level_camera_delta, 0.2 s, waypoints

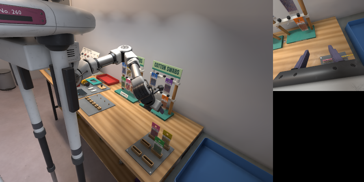R 161 423 635, 51 71 49, 70 0 -72, 65. Base. Camera 1404, 4 45 89, 100 -10 0

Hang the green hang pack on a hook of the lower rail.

R481515446501499501500 B500500500
